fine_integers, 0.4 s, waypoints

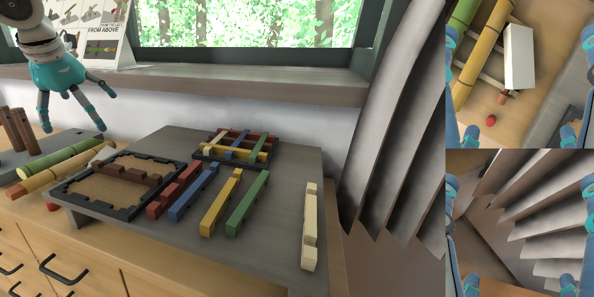R 456 -245 180, 78 18 -59, 20 -98 -4, 126, tips 0 -73 123, 72 0 123, 0 72 123, -72 0 123. L 514 450 189, 41 19 -89, 86 -40 32, 126, tips 0 73 123, 73 0 123, 0 -73 123, -73 0 123. Base. Camera 166 27 316, 86 26 -44, 29 -96 0
45611,-24537,17981,-26878,-2400,-13517,12610,0,-7259,12320,7241,0,12326,0,7242,12326,-7240,0,12327,51395,44976,18879,24651,16750,7076,12610,0,7334,12273,7269,0,12277,0,-7262,12315,-7307,0,12294,0,0,0

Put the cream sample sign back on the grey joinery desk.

45603,-24554,17926,-26789,-2497,-13571,12610,0,-7253,12323,7235,0,12329,0,7235,12329,-7235,0,12329,51930,45888,19011,24226,16936,7517,12610,0,7262,12282,7261,0,12285,0,-7309,12325,-7300,0,12302,-1,1,-5
